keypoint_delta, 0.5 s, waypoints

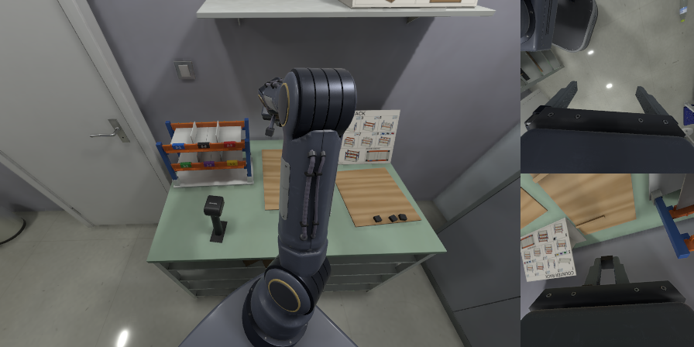R 85 464 675, 21 81 55, -96 6 28, 21. L -396 491 -307, 0 100 0, -43 0 -91, 110. Base. Head -45 48. Camera 743, 0 75 67, 100 0 0

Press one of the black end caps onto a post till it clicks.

R418470578440533458479530436 L500500500 B500500500 E501500
